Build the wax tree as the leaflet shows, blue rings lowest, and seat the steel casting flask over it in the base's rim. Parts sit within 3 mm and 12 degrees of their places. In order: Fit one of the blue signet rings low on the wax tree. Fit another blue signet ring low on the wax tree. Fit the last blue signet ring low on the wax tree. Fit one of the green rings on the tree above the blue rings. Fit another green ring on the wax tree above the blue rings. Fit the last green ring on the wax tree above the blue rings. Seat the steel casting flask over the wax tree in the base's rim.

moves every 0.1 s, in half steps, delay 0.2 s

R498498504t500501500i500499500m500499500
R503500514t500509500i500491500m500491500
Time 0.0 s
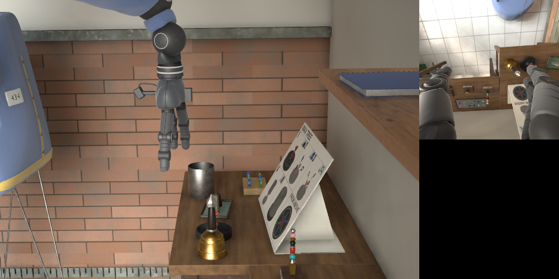C515 R476599600501600500514500599152t500408677i515590678m485590678e400484527

R508502531t500512500i500488500m500488500
R513504543t500511499i500489499m500489499
R515504547t500508499i500490499m500490499
R511504539t500506500i500489500m500489500
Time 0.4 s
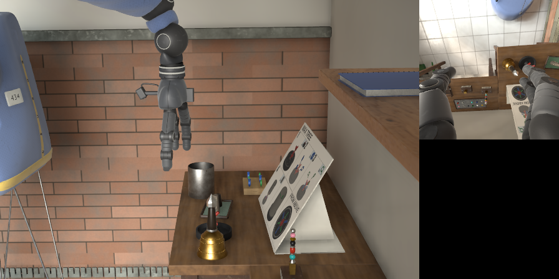C515 R478600604500600500514500599138t500419677i515579679m485579679e402484529

R504502524t500506500i500488500m500488500e515500511
Rt500506500i500488500m500488500
R498496504t500507500i500488500m500488500
Rt500508500i500488500m500488500
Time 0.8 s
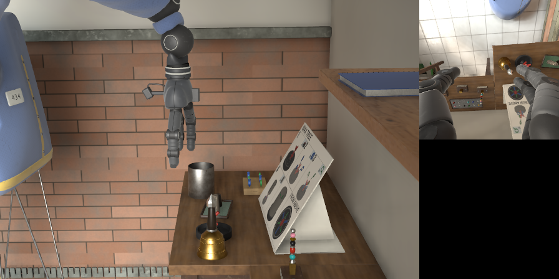C515 R480601611500600500514500599115t500427677i515565678m485565678e408483534

Rt500509500i500488500m500488500
Rt500509500i500488500m500488500
Rt500509500i500488500m500488500
Rt500510500i500488500m500488500
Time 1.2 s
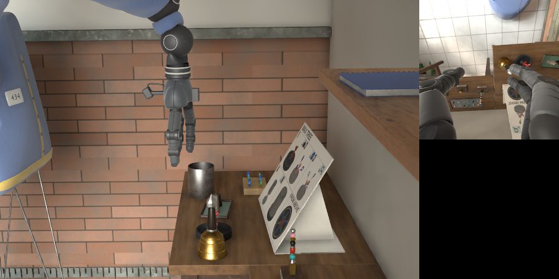C515 R480601611500600500514500599091t500437677i515551678m485551678e408483534

R496494506t500510500i500488500m500488500
Rt500511500i500488500m500488500
Rt500512500i500488500m500488500
Rt500512500i500488500m500488500
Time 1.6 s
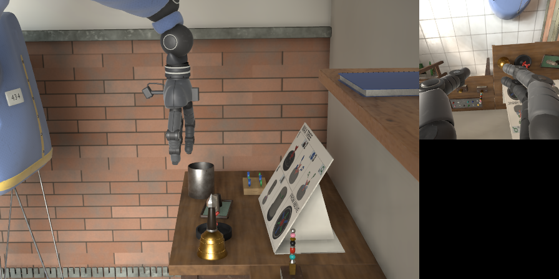C515 R480601611500600500514500599064t500449677i515536678m485536678e408483534

Rt500512500i500495500m500495500
Rt500512500i500495500m500495500
Rt500513500i500496500m500496500
Rt500502500i500499500m500499500
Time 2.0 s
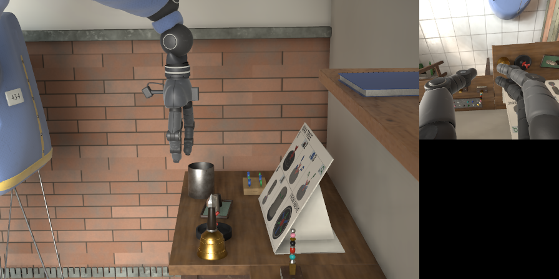C515 R480601611500600500514500599038t500464677i515525678m485525678e408483534

Rt500507498i500492498m500492498
Rt500505500i500499500m500499500 B500501502
Rt500508498i500495499m500495499 B500508512
Rt500515495i500490497m500490497 B500519529
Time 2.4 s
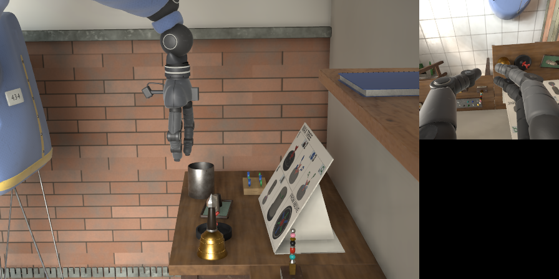C515 R480600611500600500514500599023t500474676i515519677m485519677e408483534

Rt500500501i500502501m500502501 B499530545
B498536556
Ri500507502m500507502 B498538558
B498535553
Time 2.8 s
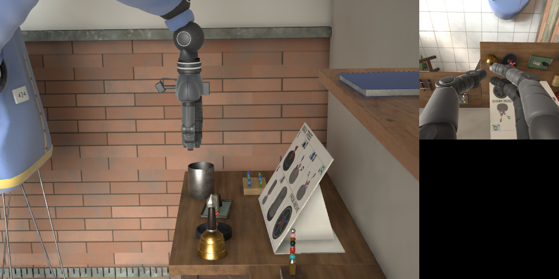C515 R488601636500600501504499600012t500482675i515516677m485516677e422483549

B499527542
B500514523
hold
hold
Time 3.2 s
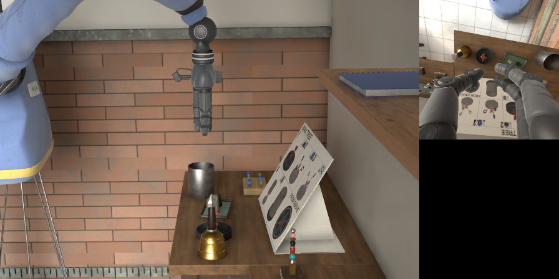C515 R494600673500600500490500599021t500478677i515521678m485521678e442483579

hold
hold
hold
hold
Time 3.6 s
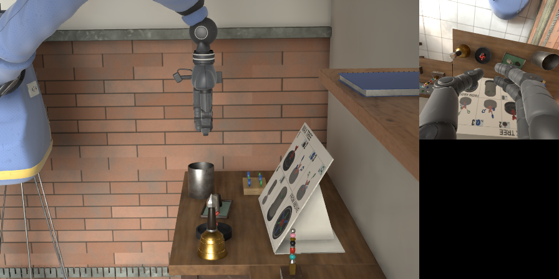C515 R494601672500600501490499599021t500478677i515521678m485521678e443483581

hold
hold
hold
R498498506
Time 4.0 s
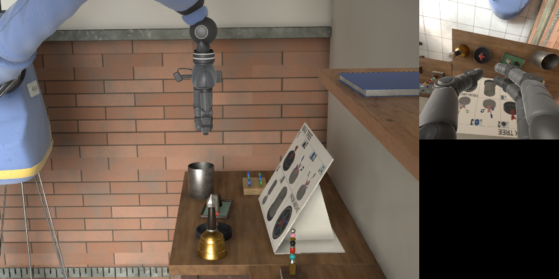C515 R494600674500600500489500599021t500478677i515521678m485521678e444483582

R503506518
R510516535502498500500
R522530560506496498500
R531542580508494499500e551528546
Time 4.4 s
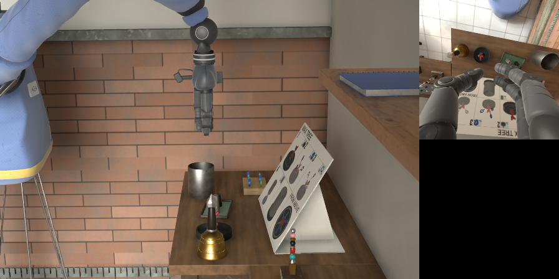C515 R495602676500600501489499599021t500478677i515521678m485521678e445483583

R533552597508494499500e560532560
R537554607510494497500e564538567
R537556609512494497500e562544564
R539556607512494497500e558548564
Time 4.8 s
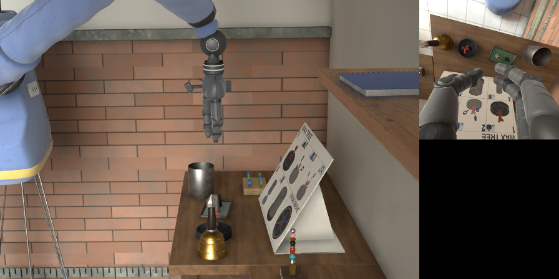C515 R502612693500600506485495599021t500477677i515521678m485521678e455488594

R539556605512494497500e555552568
R539556607512494497500e553554568
R539556607510494495500e551556570
R537556607510494495500e547558569
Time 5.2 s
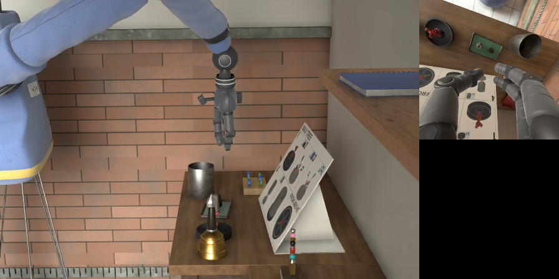C515 R511624716501599513481487597021t500477677i515521678m485521678e468496610

R539556607512494495500e543560571
R539556605512494495500e539560573
R539558607512494495500e537564577
R539556607510494495500e533566576
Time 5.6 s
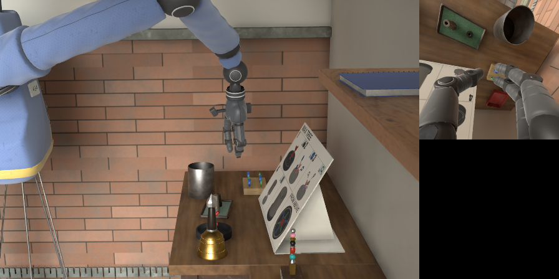C515 R520637739502598520476481595021t500477677i515521678m485521678e478507626

R537556603510494495500e529568576
R535552599510494497500e523564572
R530544586510494497500e518556563
R523536568508496495500e513546551
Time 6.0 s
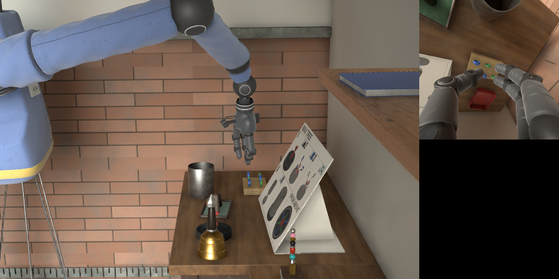C515 R529649761503596527471475592021t500477677i515521678m485521678e485519644

R515530541
R506526524504500496500
R501520510
R500510502
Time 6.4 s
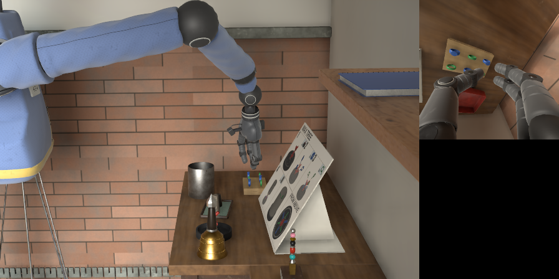C515 R534657773504595531468472590021t500477677i515521678m485521678e488528655

R500502502
R498500502500500500500
hold
hold
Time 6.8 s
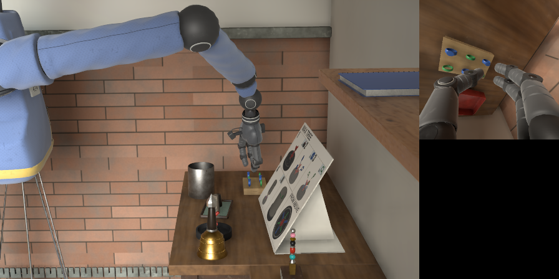C515 R534659774504595532468471590021t500477677i515521678m485521678e488531656

hold
R494510504
R492524505500498500500
R492530505
R496526502
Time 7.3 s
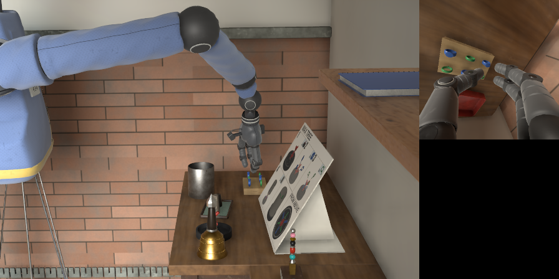C515 R533661774504595532468471590021t500477677i515521678m485521678e489532656

R498518500
R498510500
hold
hold
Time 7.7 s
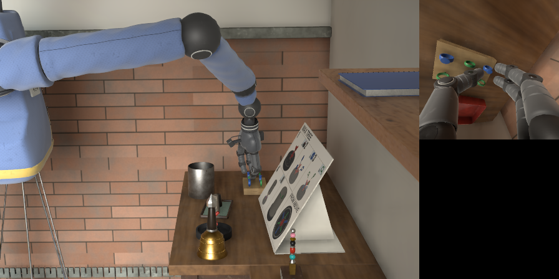C515 R533667775504595532467471590021t500477677i515521678m485521678e489536657

hold
R498500502t500505500i500495500m500495500
Rt500506500
R498500502t500506500i500495500m500495500
R498500502t500506500i500494500m500494500
R498502502t500506500i500495500m500495500
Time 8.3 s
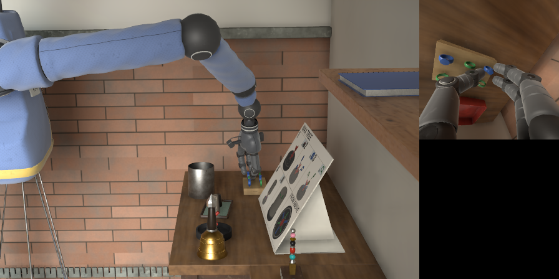C515 R533667775504595532467471590014t500481677i515518678m485518678e489537657

Rt500506500i500494500m500494500
Rt500505500i500494500m500494500
Rt500501499i500498499m500498499
Rt500505498i500496498m500496498
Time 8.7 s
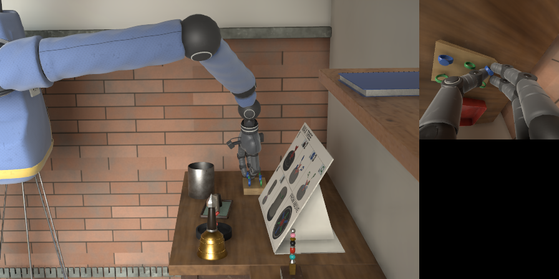C515 R533668775504595532467471590000t500489677i515512678m485512678e489537657

Rt500508497i500494498m500495498
Rt500508497i500494498m500494498
hold
hold
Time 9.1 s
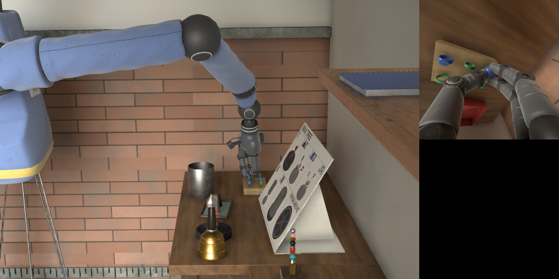C515 R533668775504595532467471590000t500493676i515508677m485507677e489537657

R498496502e500500504
R498484502e498490502
R498470502
R498452500
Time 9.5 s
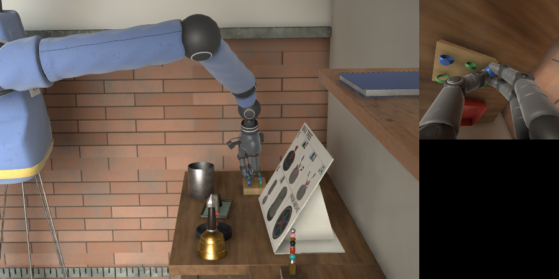C515 R533668775504595532467471590000t500494675i515507678m485506677e489537657

R498444498
R493454483496500502500
R488472467492500503500e495474492
R484484441487500507500e493470483
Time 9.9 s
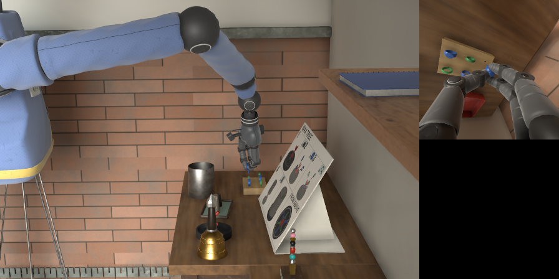C515 R533659774504595532467471590000t500494675i515507677m485506677e488531655

R478490416483500511500e494472478
R475492396479500513500e492470473
R472492388477498514500e492470477
R470494382475498514500e491472481
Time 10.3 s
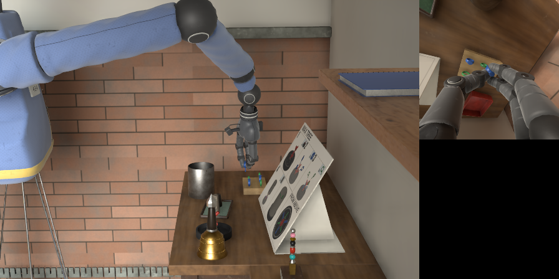C515 R530656762500597524469477592000t500494675i515507677m485506677e487524651

R470492382473500514500e491472483
R468494384473500514500e491476487
R470492384473500514500e498500476
R470494382473500514500e500508476
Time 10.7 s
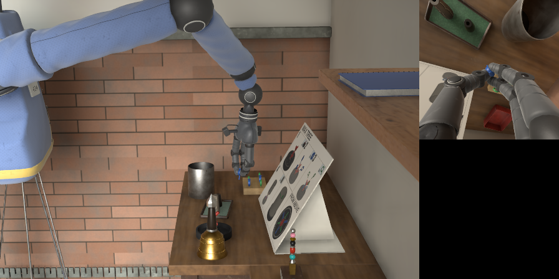C515 R524655736490599508470489595000t500494675i515507677m485506677e484517644

R472494382475498514500e497496486
R470494382473498516500e494484496
R468492384473500514500e496484502
R470494390473500514500e496486504
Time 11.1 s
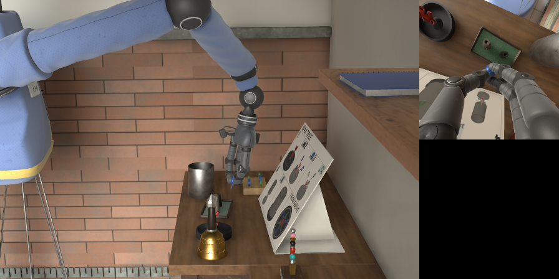C515 R517654711481598491470503595000t500494675i515507677m485506677e483515637

R473496396475498512500
R478496412479498511500
R482498437485500509500
R489510459490500505500
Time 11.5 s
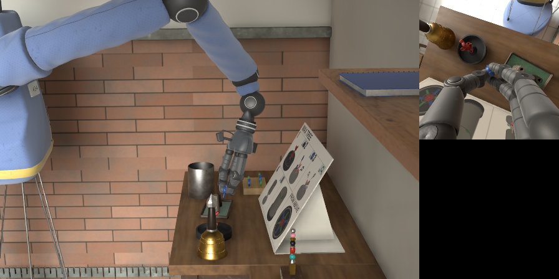C515 R511653686472592474469516593000t500494675i515507677m485506677e481511635

R493520479492500503500
R494518494
R498510500
R498504500
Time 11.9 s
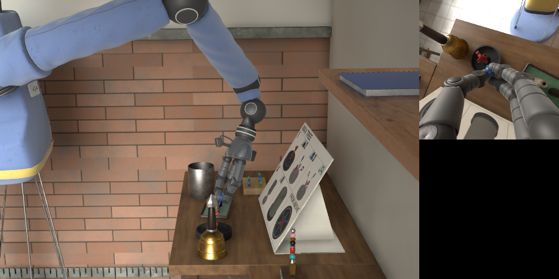C515 R509655676467589468468522592000t500494675i515507677m485506677e482512635

hold
hold
hold
hold
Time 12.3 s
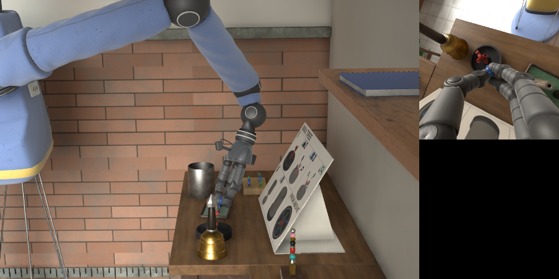C515 R509657675467588467468523592000t500494675i515507677m485506677e482514635

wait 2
R496508500
R496518498e507516511
R494526496498498502500
R492528493
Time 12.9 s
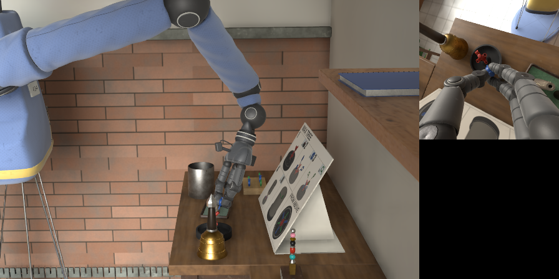C515 R508658675467588467468523592000t500494675i515507677m485506677e483514635

R491522491
R491514489
R493508491
R494506494
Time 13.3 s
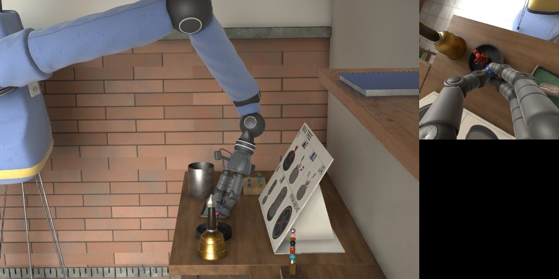C515 R507664673467588466467523591000t500494675i515507677m485506677e484518636

R494506496
R494506496
R494504496
R494502496
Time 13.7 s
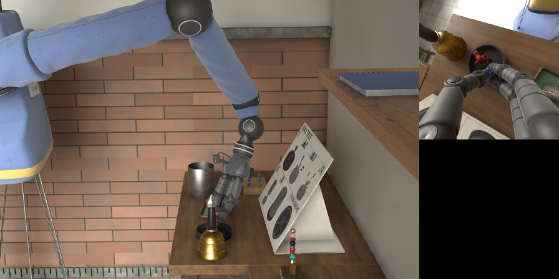C515 R506666672467588466467523591000t500494675i515507677m485506677e484519635

hold
hold
hold
hold
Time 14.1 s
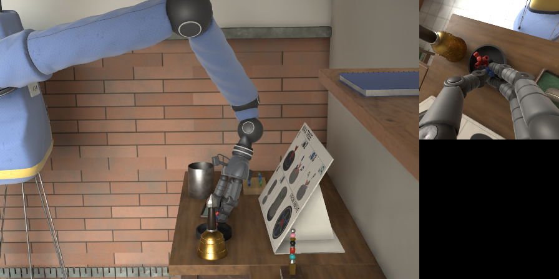C515 R506667671467588466467523591000t500494675i515507677m485506677e484520634

hold
Rt500501500i500498500m500499500
Rt500498501i500501501m500502501
Rt500489501i500509501m500510501
Rt500488501i500510500m500510501
Rt500491500m500508500
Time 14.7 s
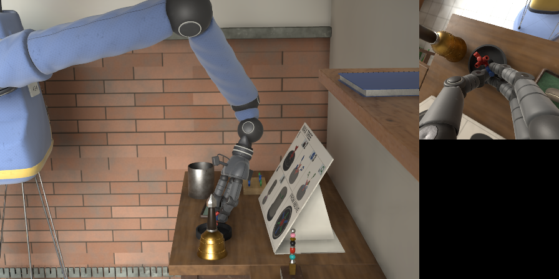C515 R506667671467588466467523591000t500492676i515508678m485507678e484520633

Rm500504500
hold
hold
hold
hold
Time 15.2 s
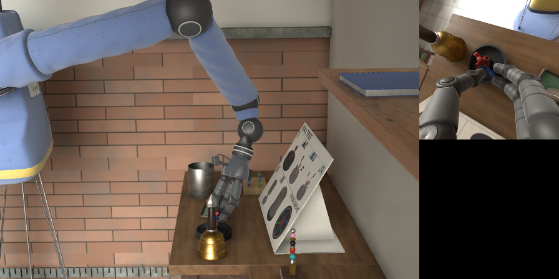C515 R506667671467588466467523591014t500481676i515517678m485517678e484520633

R505490514
R510480525
R510468527
R508462525502500498500
R511470539508500495500e496486504
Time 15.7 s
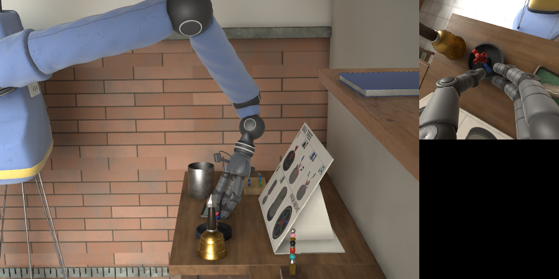C515 R508665674467588466467523591014t500481676i515518678m485517678e484519636

R518484557515500493500e500498504
R528492582519502491500e503508508
R537492603523502488500
R540492611525500486500
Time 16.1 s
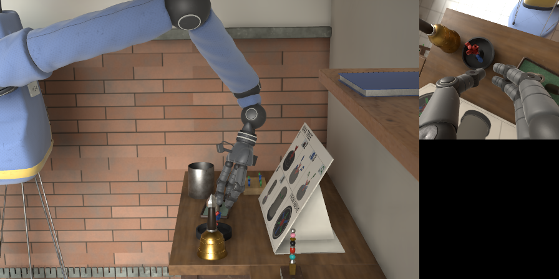C515 R511660683470591472468518593014t500481676i515518678m485517678e483516637

R542492615525500484500
R540492615527502484500e513546493
R540492615527502484500e513550491
R540494611527502484500
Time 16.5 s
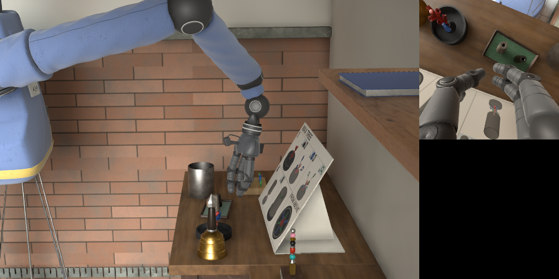C515 R521659708480597488469505595014t500481676i515518678m485517678e484518639

R542492613527502484500
R540492617527502484500
R540492615527502484500e509532517
R538494611527500486500e509534519
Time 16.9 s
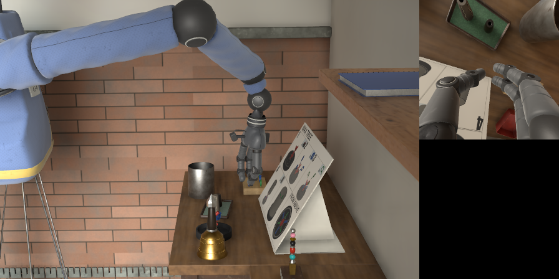C515 R530658732490599507470490595014t500481676i515518678m485517678e487526640

R537494605525500486500e509538519
R532496586521502487500e507534515
R525496568517502489500
R515506545513500491500
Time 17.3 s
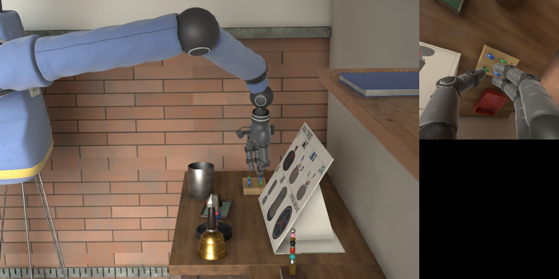C515 R539656756499597524469477592014t500481676i515518678m485517678e488532645

R508514529508500495500
R501516512
R498510504502500498500
R498504502
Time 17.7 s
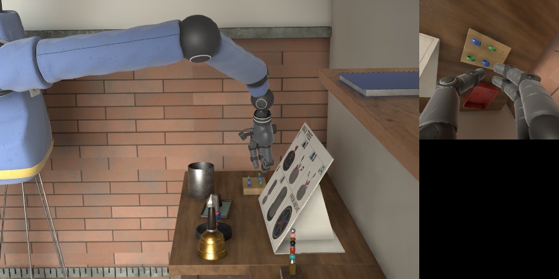C515 R543658764503595531468471590014t500481676i515518678m485517678e489537647

hold
R498498502
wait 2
R498510504t500496500i500503500m500504500
R500524504
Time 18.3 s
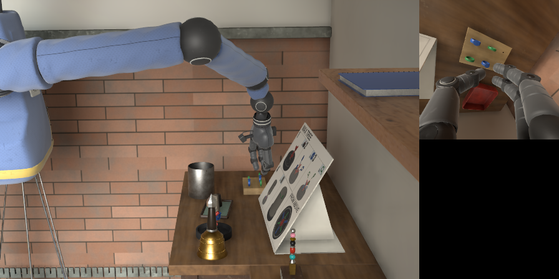C515 R543660765504595532468471590014t500481676i515518678m485517678e489539647

R498530504i500503500
R498524502
R498516502
R498508502502500498500
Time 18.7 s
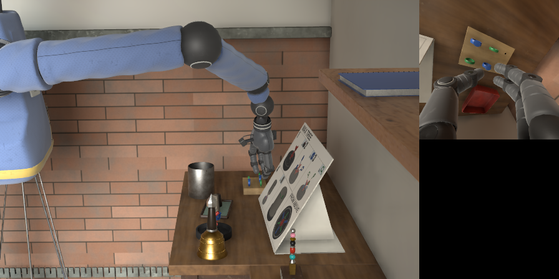C515 R543664765504595532468471590020t500478676i515520678m485521678e490542648

hold
hold
R498498502
hold
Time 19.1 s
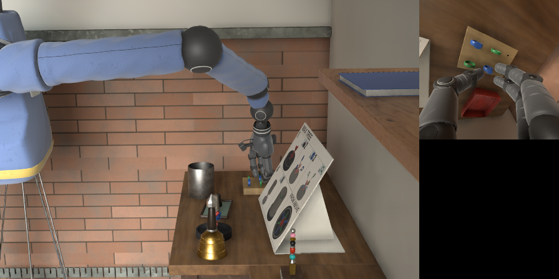C515 R543667765504594533467470590021t500477676i515521678m485521678e490544647

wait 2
Rt500505500i500495500m500495500
R498500500
Rt500505500i500495500m500495500
R498502502t500505500i500495500m500495500
Rt500505500i500495500m500495500
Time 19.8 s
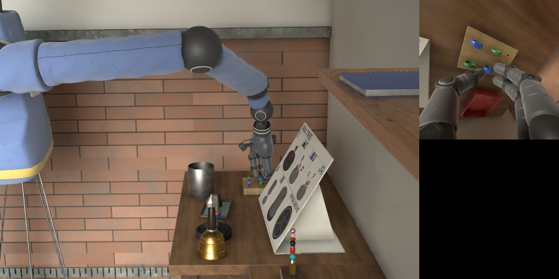C515 R543667765504594533467470590015t500481676i515518678m485518678e490544647

R498500502t500505500i500494500m500495500
Rt500504500i500494500m500495500
Rt500505500i500495500m500495500
Rt500501499i500498499m500498499
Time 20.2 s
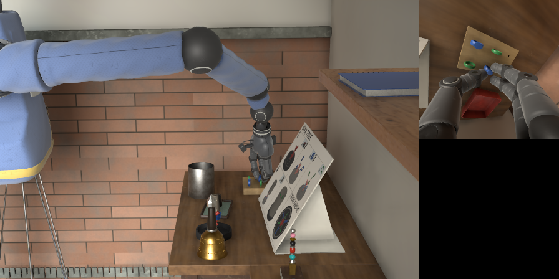C515 R543668765504594533467471590003t500487676i515512678m485512678e490544648

Rt500504498i500496498m500496498
Rt500507498i500494498m500494498
Rt500507498i500494498
hold
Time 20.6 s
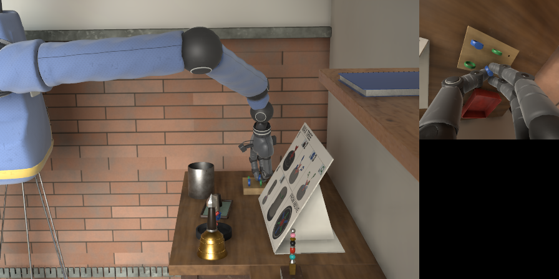C515 R543668765504594533467470590000t500491675i515507678m485508677e490544648

R498496502
R498484502m500496498e499490508
R498470502
R498450502t500506498
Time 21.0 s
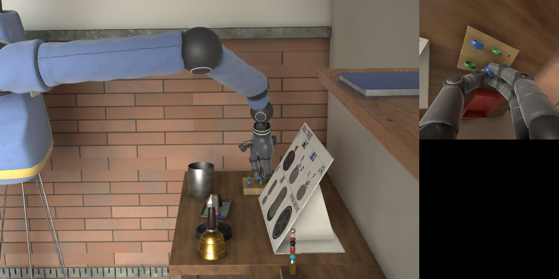C515 R543668765504594533467470590000t500493676i515506678m485506677e490544648

R496442498498498500500
R489454487496492496500
R480472473495484492500i500494498
R467486450491472485500
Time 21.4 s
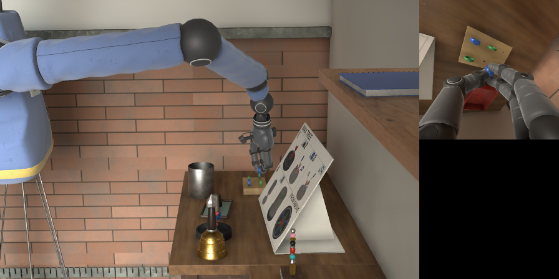C515 R543659765505595532467471590000t500493676i515506678m485505677e489538647

R459492431487462479500e487452459
R447494418486454477500e483444455
R444492412482450477500e479440454
R442494408480446477500e477440456
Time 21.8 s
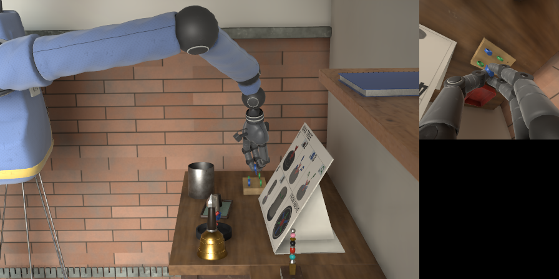C515 R537656754509596528448481583000t500493676i515506678m485505677e487529639

R442494408478446476500
R442494408475448478500e481468453
R440496408475446480500t500506497e487508431
R444496408473448482500e487518427
